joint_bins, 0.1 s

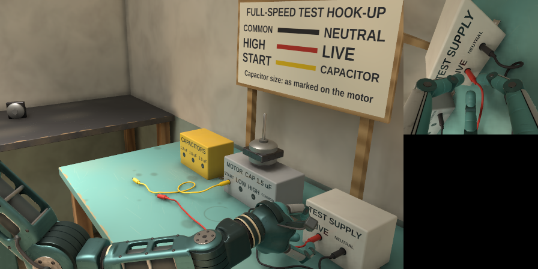R joints -51 35 67 92 -39 96, 379 617 899, -2 87 -50, 1 -50 -87, 26, tips 0 -21 153, 18 11 153, -19 11 152. Torso joints 559. Base. Camera 821 93 1341, -80 50 -32, 53 85 0

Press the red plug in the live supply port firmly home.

128 128 126 131 129 124 44 128 128 128 128 128 128 128 128 128 128 128 128 128
